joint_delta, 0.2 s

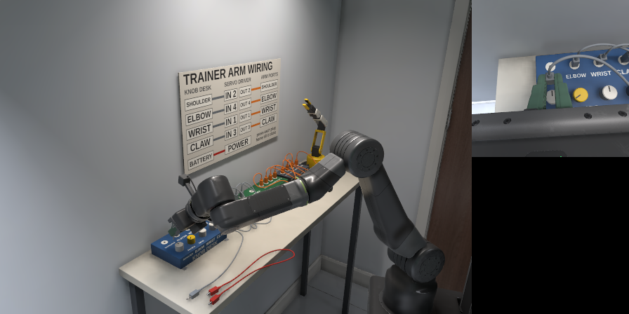R joints -37 42 60 -43 57 73, 717 275 915, 67 -22 -71, -32 -95 0, 11. Torso joints 220. Base. Camera 247 1079 1463, 32 -89 -34, -94 -33 -1

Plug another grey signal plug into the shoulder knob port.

R520527477501481481489 B500500500
